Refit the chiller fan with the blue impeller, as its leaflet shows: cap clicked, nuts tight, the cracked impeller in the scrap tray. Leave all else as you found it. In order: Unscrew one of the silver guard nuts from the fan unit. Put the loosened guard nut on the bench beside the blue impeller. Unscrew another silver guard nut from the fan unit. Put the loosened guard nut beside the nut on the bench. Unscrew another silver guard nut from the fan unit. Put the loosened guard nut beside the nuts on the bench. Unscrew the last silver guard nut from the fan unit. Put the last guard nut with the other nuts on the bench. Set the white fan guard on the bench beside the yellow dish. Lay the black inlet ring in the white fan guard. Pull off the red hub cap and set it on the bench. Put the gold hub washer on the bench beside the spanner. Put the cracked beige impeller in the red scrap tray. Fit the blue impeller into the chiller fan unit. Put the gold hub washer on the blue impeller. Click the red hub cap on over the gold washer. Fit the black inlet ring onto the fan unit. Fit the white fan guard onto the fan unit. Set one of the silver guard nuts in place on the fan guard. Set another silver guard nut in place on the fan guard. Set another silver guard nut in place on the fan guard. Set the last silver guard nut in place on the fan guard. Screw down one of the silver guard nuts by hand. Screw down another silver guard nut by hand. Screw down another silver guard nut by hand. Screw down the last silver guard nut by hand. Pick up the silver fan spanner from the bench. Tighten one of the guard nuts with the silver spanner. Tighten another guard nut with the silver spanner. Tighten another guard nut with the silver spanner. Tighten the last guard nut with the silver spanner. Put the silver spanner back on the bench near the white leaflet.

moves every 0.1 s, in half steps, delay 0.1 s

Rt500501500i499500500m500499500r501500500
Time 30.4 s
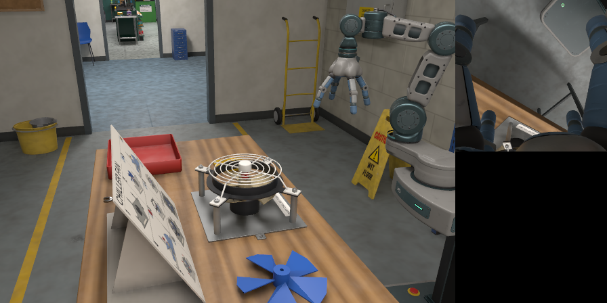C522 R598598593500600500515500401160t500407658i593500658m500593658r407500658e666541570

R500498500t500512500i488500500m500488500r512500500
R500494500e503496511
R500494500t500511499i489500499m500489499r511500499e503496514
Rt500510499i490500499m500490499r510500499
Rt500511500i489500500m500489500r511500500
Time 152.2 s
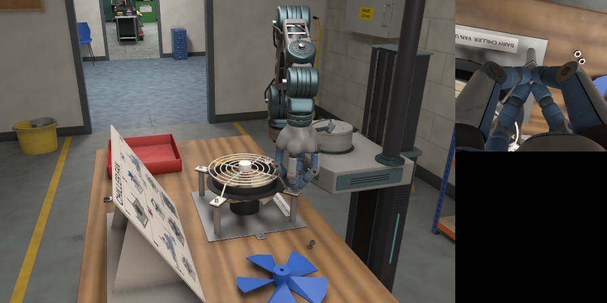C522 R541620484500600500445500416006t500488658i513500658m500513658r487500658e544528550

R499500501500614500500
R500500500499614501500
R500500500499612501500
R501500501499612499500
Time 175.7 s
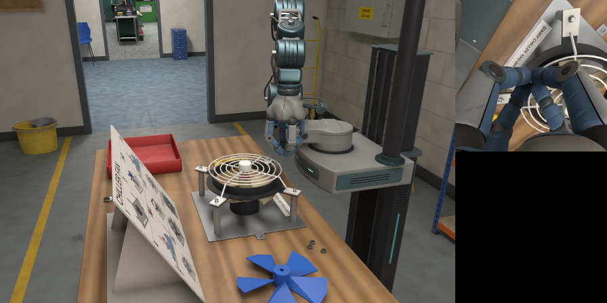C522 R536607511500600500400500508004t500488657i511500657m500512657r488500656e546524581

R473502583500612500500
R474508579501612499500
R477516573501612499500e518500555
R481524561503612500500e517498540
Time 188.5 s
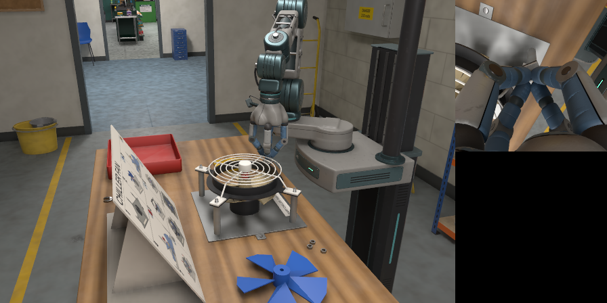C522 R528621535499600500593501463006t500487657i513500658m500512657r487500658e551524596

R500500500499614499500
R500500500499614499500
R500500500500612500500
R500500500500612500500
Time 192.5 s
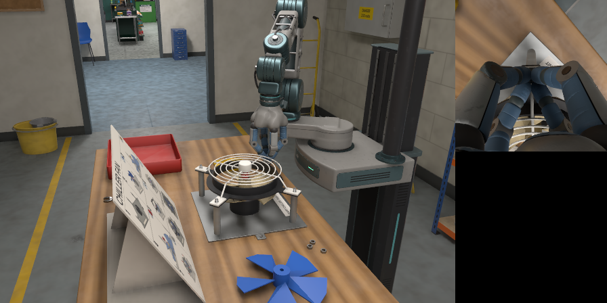C522 R528623535500600500542500409006t500487658i513500657m500513658r488500658e550523595

R500506500500376500500
R501506499501376501500t500503498m500496498
R500506500501376501500r503500498
R500506500501376499500
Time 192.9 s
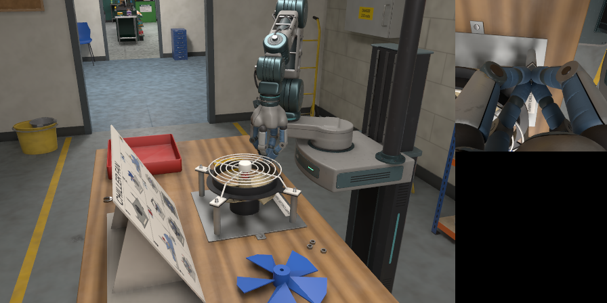C522 R528623535500600500594500466006t500488658i513500658m500513658r488500658e550523595

R500506500501376499500
R500506500500376500500i496500499
R500506500500376500500
R500506500500402500500m500495498
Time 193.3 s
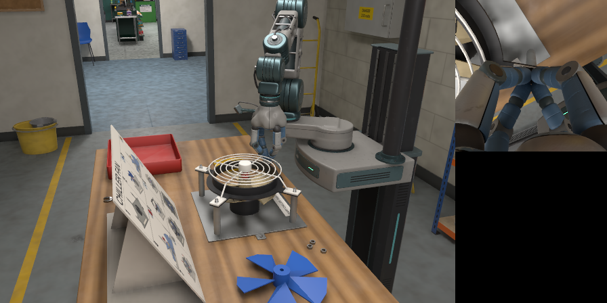C522 R528623535500600500585500552006t500488657i513500658m500513658r488500657e550523594

R501506499500450500500t500503499r504500498
hold
hold
R500494500500544500500
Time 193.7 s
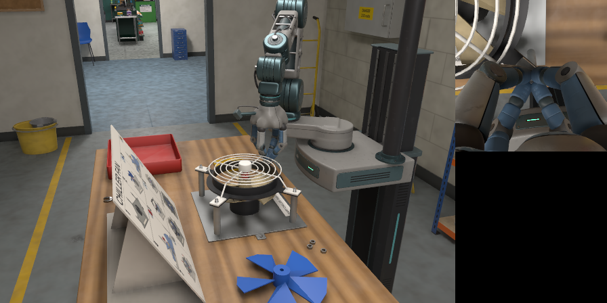C522 R528622535500600500555500583006t500488657i512500658m500513658r488500657e550523594

R500486500500590500500
R500488500500610500500t500502500r502500500
R500494500500614500500t500500501i499500499m500499500r501500500e499496501
R500500500500614500500i500500499m500501500r500500501
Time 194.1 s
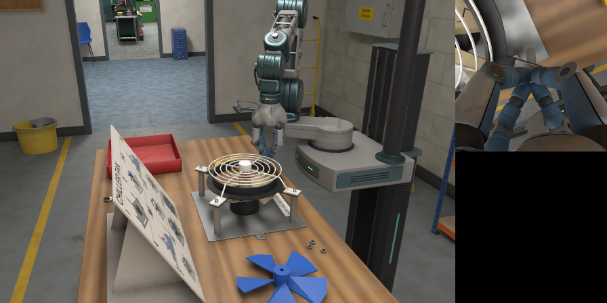C522 R528621535500600500589500545004t500489657i512500658m500512657r488500657e551523595

R501500501500612500500r500500499
R500500500500612500500t500500499r500500499
R499500499500614500500i499500500m500499500
R500500500500614500500r501500500
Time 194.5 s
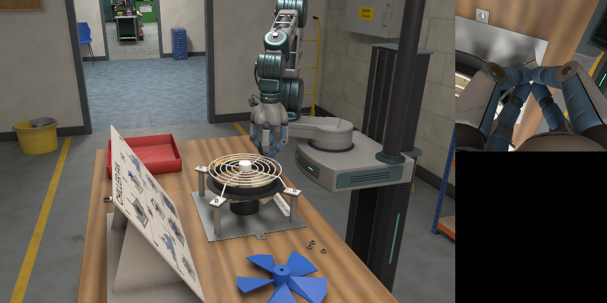C522 R528620535500600500589500454006t500488658i513500658m500513658r487500658e550523595

R500500500500612500500
R500500500500612500500
R500500500500612500500
R500500500500614500500
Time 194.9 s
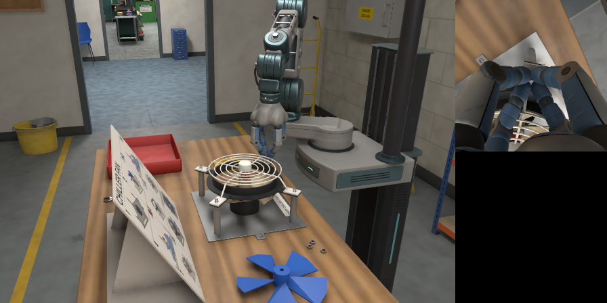C522 R528620535500600500526500403006t500487658i513500658m500513658r487500658e550523595

R500500500500614500500
R500500500500612500500e503494497
R500500500499612501500
R501502499499612501500
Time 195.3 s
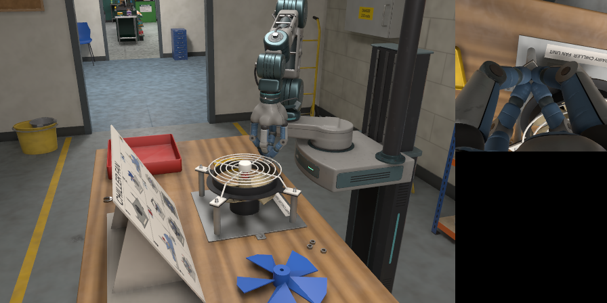C522 R528620535500600500446500416006t500487658i513500658m500513658r487500658e551523595

R500502500499612499500
R500500500499614499500
R500500500500614500500
R500500500500612500500
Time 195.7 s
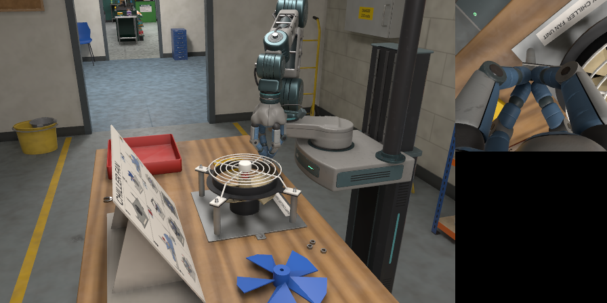C522 R528621535500600500403500474006t500487658i513500658m500513658r487500658e551523595

R500500500500612500500e501494499
R500500500500614500500
R501498501499614501500
R500498500499612501500
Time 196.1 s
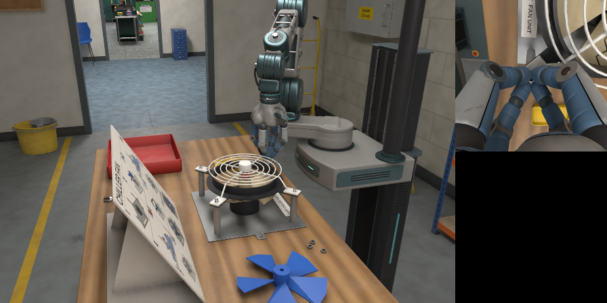C522 R528620535500600500422500563006t500487658i513500658m500513658r487500658e551523595

R500500500500612500500
R500502500500612500500e506496494
R500502500500606500500e506496494
R500510500500566500500e506496492
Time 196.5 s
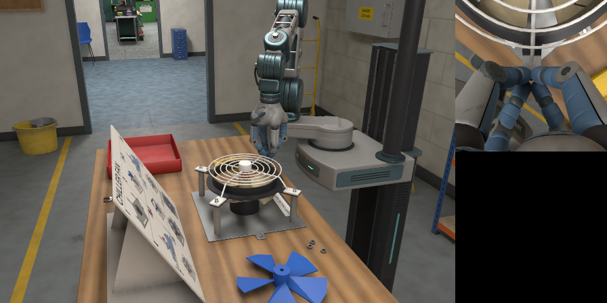C522 R528621535500600500493500600006t500487658i513500658m500513658r487500658e551523595

R500518500500516500500e503496489
R500516500500454500500e501496490
R500506500499404501500e501496496
R500506500500382500500m500499499
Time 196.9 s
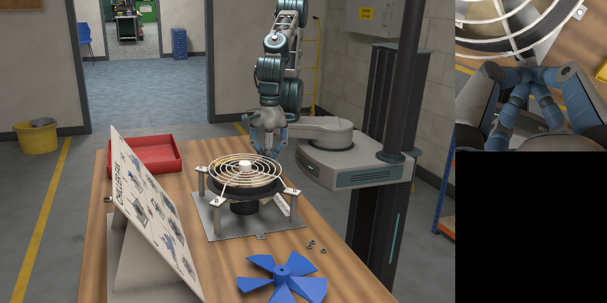C522 R528622535500600500490500599006t500487658i513500658m500513658r487500658e551523594

R500506500500376500500i498500499r501500499
R500506500500376500500t500501500
R500506500500376500500m500498499r502500499
R500506500501376499500
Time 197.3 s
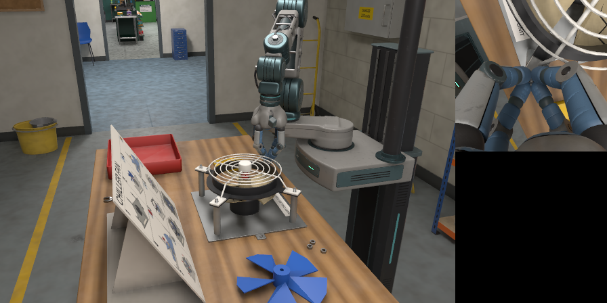C522 R528622535499600500423500564006t500487658i513500658m500513658r487500658e550523594

R500506500501376499500i498500499
R500506500500376500500r503500499
R500506500500376500500
R500506500500376500500t500502499i498500499
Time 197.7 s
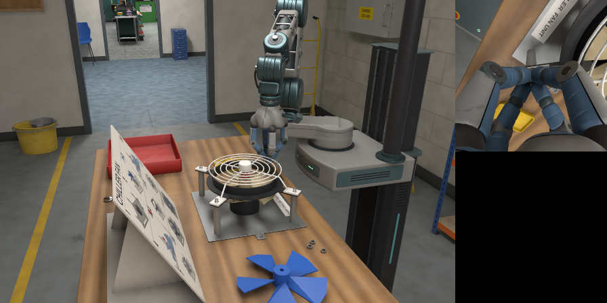C522 R528622535500600500405499468006t500487658i513500657m500513657r487500658e550523594

R500506500501376499500m500498500
R500506500500376500500r504500499
R499506499501376501500i497500499m500497500
R501506499501376501500
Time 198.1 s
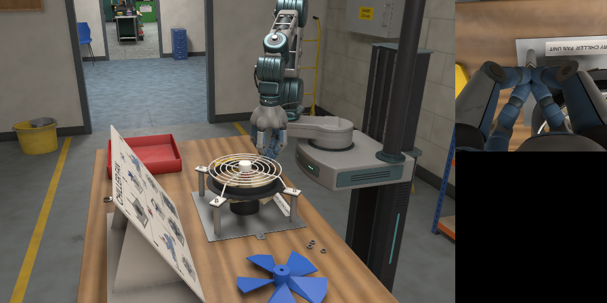C522 R528622535500600500455500411006t500488658i513500657m500513658r487500658e550522594

R501506499503376500500
R500506500501374499500m500498499r504500498
R500506500501374499500
R500506500500376500500i496500499
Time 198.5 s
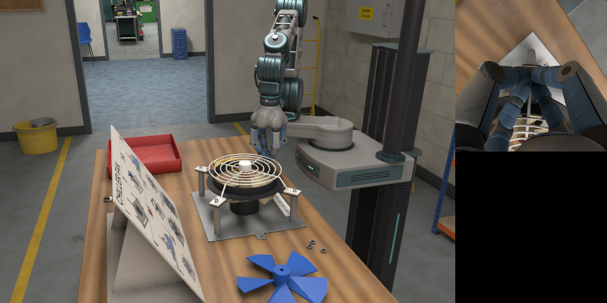C522 R528622535500600500542500409006t500487658i513500658m500512658r487500658e550522594

R500506500500376500500r504500498
R500506500500376500500m500498499
R500506500500376500500t500503499m500498498
R500506500500376500500r504500498
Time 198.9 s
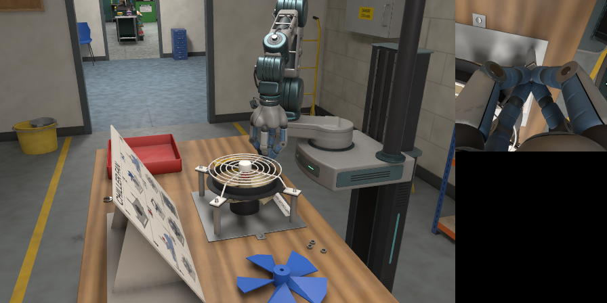C522 R528622535500600500599500488006t500487658i513500658m500512658r488500658e550522594

R500506500501376501500i495500498
R500506500501376501500m500497499
R500506500500384500500r505500498
R500506500500426500500
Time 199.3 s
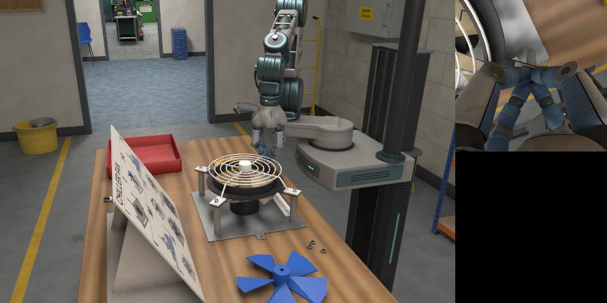C522 R528622535500600500572500570005t500488658i513500658m500513657r488500657e550522594

R500506500500472500500i495500497
hold
Ri494500497
hold
R500496500500524500500m500496499
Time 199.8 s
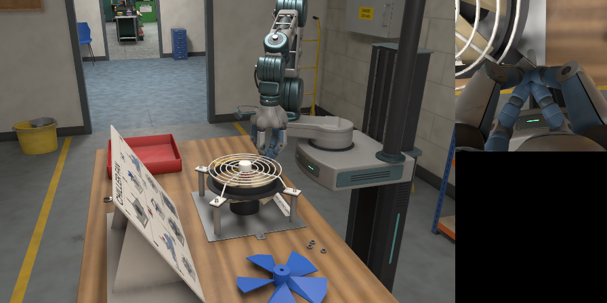C522 R528622535499600500555500583005t500488658i513500657m500513657r488500658e550522594

R500486500500568500500t500502498
R500484500500600500500t500501499i496500499m500497499r504500499
R501490501500610500500t500500499i499500500m500499500r501500500e501494504
R500496500500612500500t500500501i501500500m500500499r499500500
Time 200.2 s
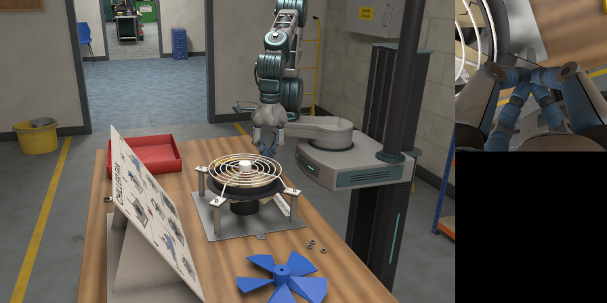C522 R528620535500600500590500544005t500488657i512500657m500512658r488500658e550522595

R501500501500614500500m500500499
R500500497499614501500m500500499
R499500499499612501500i499500500
R501500501499612499500t500500499m500499500
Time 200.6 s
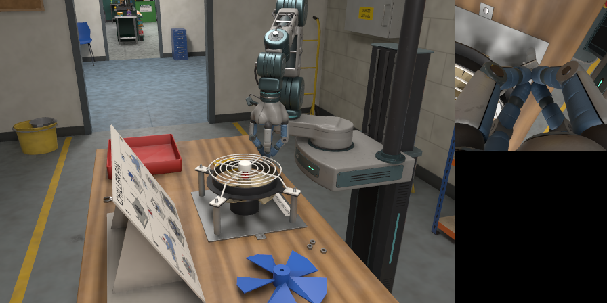C522 R528620535499600500596501473006t500488658i513500658m500513657r487500658e550522595

R500500500499612499500r501500500
R500500500500612500500
R500500500500614500500
R500502500500614500500
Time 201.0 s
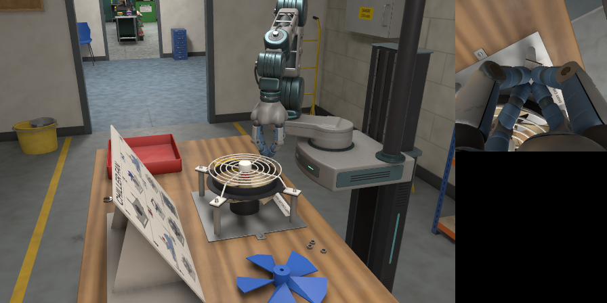C522 R528619535499600500536500407006t500487657i513500658m500513658r487500658e550522596

R500502500499612499500t500501500
R500500500499612499500
R500498500500614500500
R500500500500614500500
